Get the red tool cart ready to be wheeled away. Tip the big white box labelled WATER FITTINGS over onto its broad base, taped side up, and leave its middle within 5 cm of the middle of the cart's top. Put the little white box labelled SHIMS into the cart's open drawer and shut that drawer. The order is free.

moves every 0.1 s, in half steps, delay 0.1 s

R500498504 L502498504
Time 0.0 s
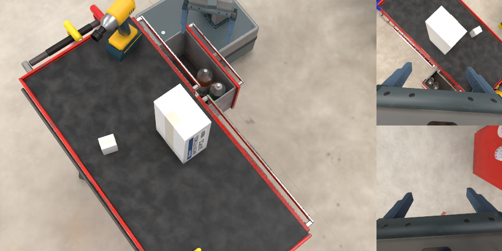C570 R339876555500600500557500418110e408855603 L512796424491591459403500522110e601776467

L496500500496500502500
L485504496493500507492
L468510486486500514500e486560482
L449516474479500523490e477572477
L435526462475498529500e471586475
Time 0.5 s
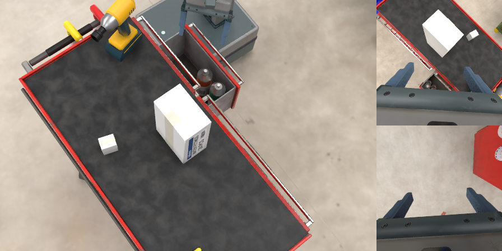C570 R339876555500600500557500418110e408854603 L509797422487588454403497522094e600778466

L426536453476494535494e456610473
L424542451482492534500e423658467
L426542453489490529500
L426540455495490525494
R500498502 L418542452498490520500
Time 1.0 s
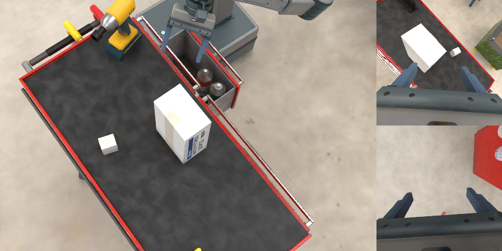C570 R339876555500600500557500418110e408855603 L495805412471577443404478519082e590803461

L403544449500492518495
L393544446502492516500
L386546443501492512494
L390550441503488506500
L394554440504484500500
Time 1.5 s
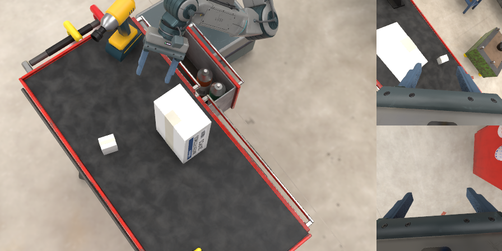C570 R339876555500600500557500418110e408855603 L475815400466574442407467513071e557834459

L400564444507480493500
L405572449512476486500
L410580456518472482500
L417584464523470477500
L424586471525470475500
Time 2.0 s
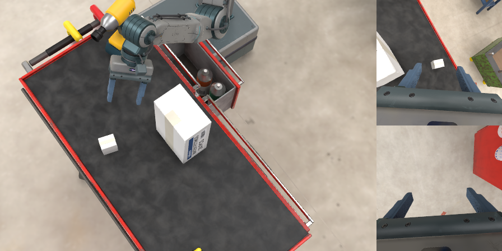C570 R339876555500600500557500418110e408855603 L455829388480581445404473496071e521843465

L431588476525470475500
L438588483521470475500
L446588490519472476500
L457576497515478478500
L470560502510484483500
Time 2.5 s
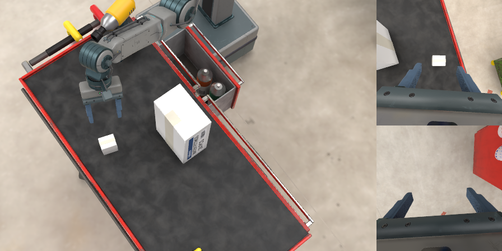C570 R339876555500600500557500418110e408855603 L440849383507591459404494471071e492831471

L484536504506490487500
hold
hold
hold
hold
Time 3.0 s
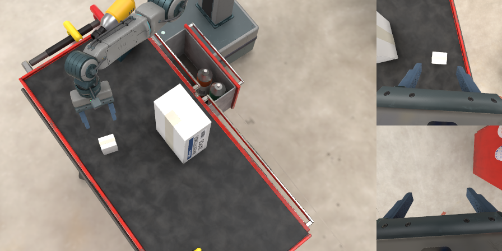C570 R339876555500600500557500418110e408855603 L438854383514591462406500467071e487827472

hold
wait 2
L502494504
L505494505
hold
hold
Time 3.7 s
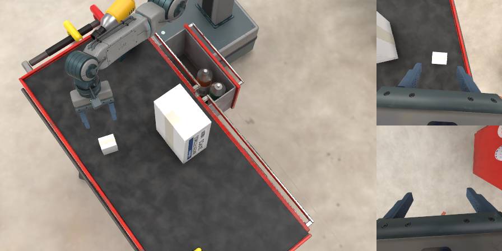C570 R339876555500600500557500418110e408855603 L438854383514591462406500467071e487827472

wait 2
R500504502 L500502504
R502518504e498514498 L500514504e496512500
R502536504e498532498 L500534504e496530500
R502552504e498548498 L502550504e496546500
R500556502e498552498 L500556502e496550500
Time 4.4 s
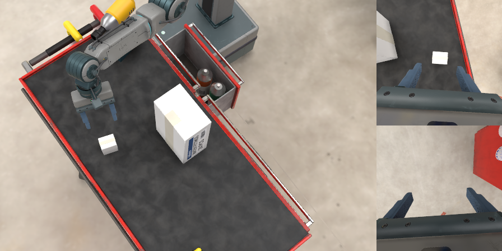C570 R339880555500600500557500418110e408859603 L438858384513591462406500467071e487832472

R500552502e496552498 L500552502e496550498
R500538502e496540497 L500536504e496538498
hold
hold
hold
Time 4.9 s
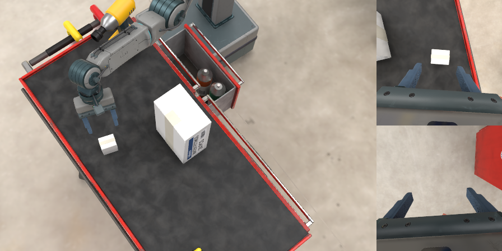C570 R339888555500600500557500418110e408867603 L438867383514591462406500467071e487840472

hold
hold
L502498502
R500498502 L502498502500500500497
L504510498
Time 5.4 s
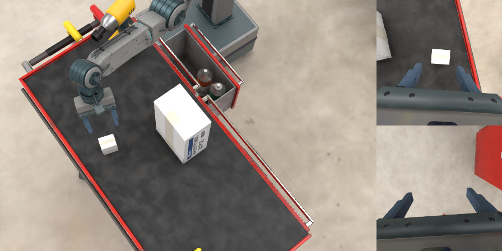C570 R339888555500600500557500418110e408867603 L438867383514591462406500467071e487839472

L505526489
L508550479498498500497
L509570471498498500495
L512580466
L512578468
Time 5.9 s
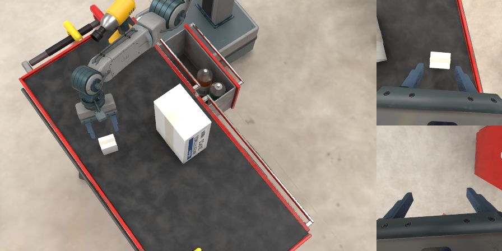C570 R339888555500600500557500418110e408867603 L439875379514591461406500467063e487837471

L511566474
L510550483
L507530493
L506512499500500502497
L505500505500500502497
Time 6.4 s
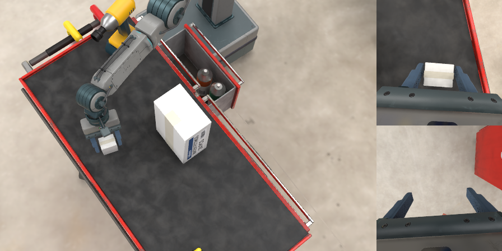C570 R339888555500600500557500418110e408867603 L440887374514591461406500466063e486831469

hold
L505496507500500500495
hold
L503496508500500500495
hold
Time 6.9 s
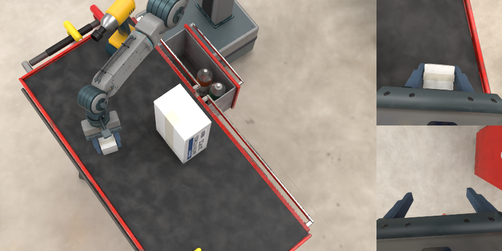C570 R339888555500600500557500418110e408867603 L440888374513591462406500466051e486829469

L503494508500500500495
hold
hold
L505492507
L503476512498500500495
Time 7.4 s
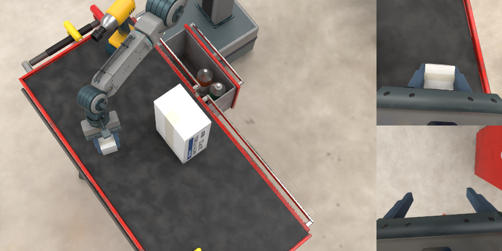C570 R339888555500600500557500418110e408867603 L440888374514591462406500466049e486828469

L500454518
L499420524498502500500
L497388527496504502500
L505370507491512509500
L512366482484522514500
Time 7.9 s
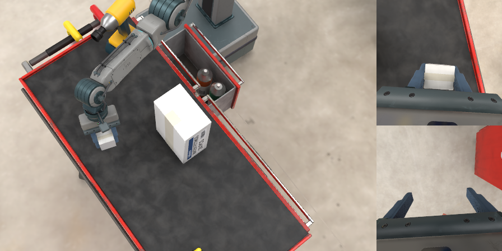C570 R339888555500600500557500418110e408867603 L439878376513591461406499467049e488836470

L523370459476530519500
L530376450472534519500
L540378451468536520500
L551376458466536518500
L567376468463534514500
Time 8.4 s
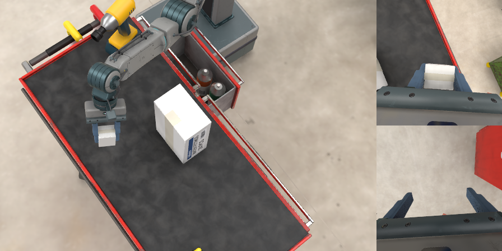C570 R339888555500600500557500418110e408867603 L444851368491583445402483490049e501841464

L580376480463534511500
L594382495465532508500
L604388510466532506500
L608398527470532502500
L608406545474532499500
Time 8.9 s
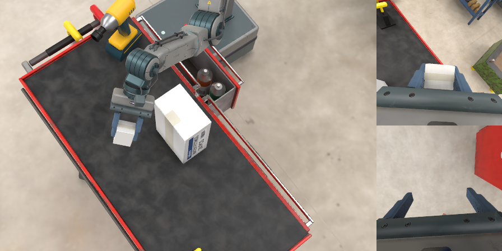C570 R339888555500600500557500418110e408867603 L459829364473568432404477515049e521845459

L603414568477532497500
L595418585483534496500
L575416602490536501500
L554410610497538506500
L525396604500536516500
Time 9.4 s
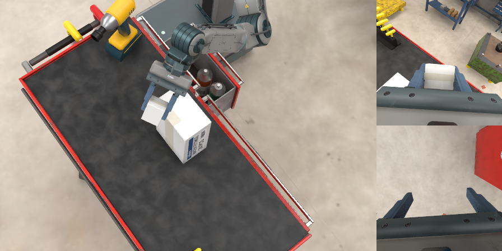C570 R339888555500600500557500418110e408867603 L480810378455557431411481542049e564836456

L499380589499534528500
L480368565496530537500
L472362548489524542500
L471384544482518530500
L476418549473510513500
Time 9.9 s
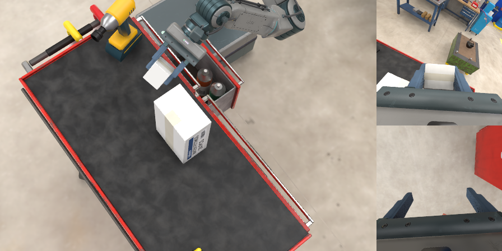C570 R339888555500600500557500418110e408867603 L479786393431543441428467561049e576824456

L489480556475502491500
L501538558481496472500
L515584559489490459500
L527608555494486452500
L535620554498484452500
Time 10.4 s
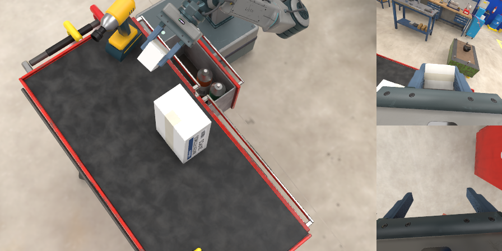C570 R339888555500600500557500418110e408867603 L477786402434541436426482565049e579823457

L541624555500484450500
L550628560500484450500
L556628564500482452500
L562626565500482452500
L567624568500482454500
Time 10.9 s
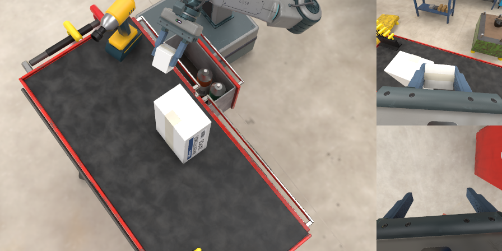C570 R339888555500600500557500418110e408867603 L486815414462559429417513555049e589821461

L571622570503482455500
L573620572503482459500
L577616573503482461500
L577614573502482466500
L578612575503482471500
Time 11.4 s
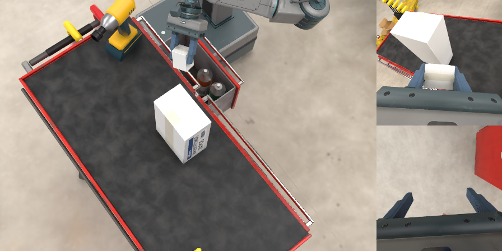C570 R339888555500600500557500418110e408867603 L500840428490567427419537545049e594822464

L578614575505482477500
L573616574508480483500
L569620570511478489500
L561626567512474497500
L552630562515472504500
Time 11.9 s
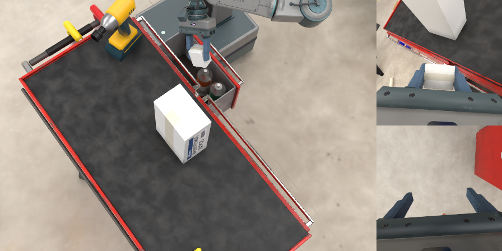C570 R339888555500600500557500418110e408867603 L514864442509570430419546535049e599835471

L542634561515470510500
L531636559516470516500
L519640558517468520500
L509640557519468522500
L497640559519468522500
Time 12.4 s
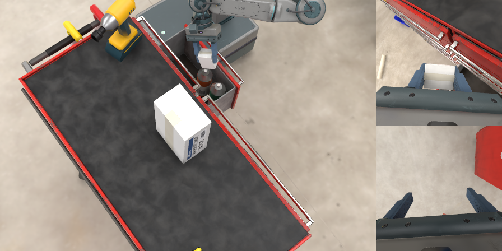C570 R339888555500600500557500418110e408867603 L521890452516578439410537523049e602857487

L487640562519470524500
L478638565519472524500
L468634570519474522500
L459626576519476522500
L449620581519476520500
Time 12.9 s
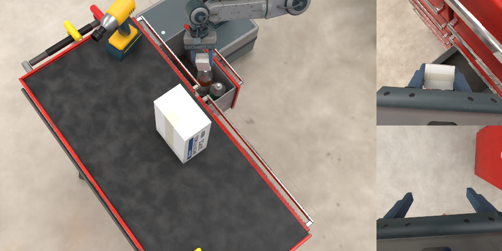C570 R339888555500600500557500418110e408867603 L517922465514588455402518506049e594885520

L442612586517478520500
L436606590517480520500
L433598593516484518500
L433588593516486516500
L443570579514488512500
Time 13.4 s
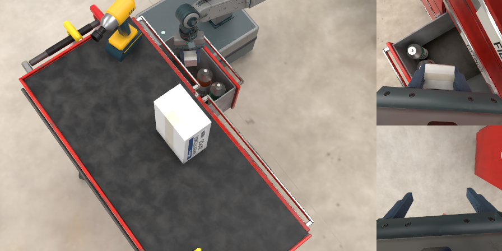C570 R339888555500600500557500418110e408867603 L505945482507594468400505493049e579898547

L455550562511492511500
L472530538
hold
hold
hold
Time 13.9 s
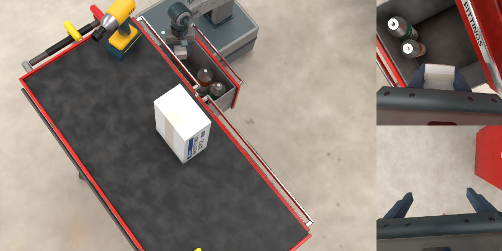C570 R339888555500600500557500418110e408867603 L498953492503597474401500488049e572900555

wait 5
L500498500
hold
hold
hold
L502514502
L502536502
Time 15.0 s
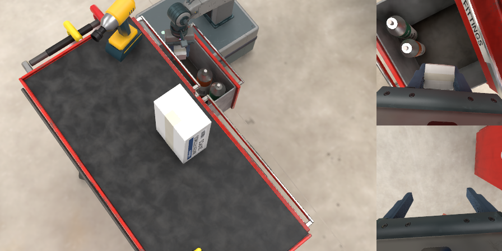C570 R339888555500600500557500418110e408867603 L497954492503597474401500489049e572900555

L500568500
L500594500
L500612500
L500624500
L500628502
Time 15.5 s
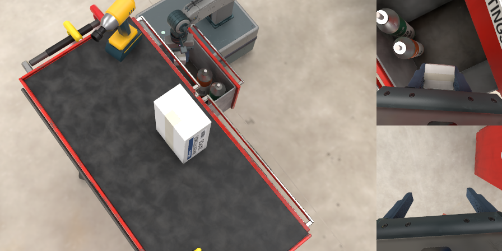C570 R339888555500600500557500418110e408867603 L497968492503597474401500488049e570901556

L500630502
L500630502
L502632502
L502630502
L502626502
